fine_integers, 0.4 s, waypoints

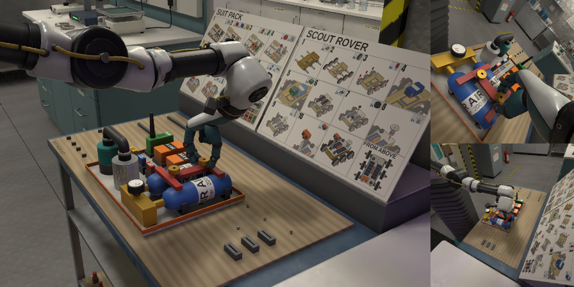R 541 -394 77, 0 0 -100, 17 99 0, 31, tips 16 24 124, 24 69 126, 6 70 125, -10 40 66, -21 39 60. Base. Camera -265 -834 535, 81 41 -42, 45 -89 0
54102,-39380,7726,-2693,-31250,-29,3078,1554,2369,12434,2380,6908,12566,628,6985,12513,-997,4022,6619,-2123,3894,5961,0,0,0

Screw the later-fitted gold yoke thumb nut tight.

54015,-39468,7763,-2738,-31230,-15,2628,1454,2669,12434,2380,6408,12566,628,6685,12513,-1009,3961,6618,-2098,3857,5959,-19,-11,-1
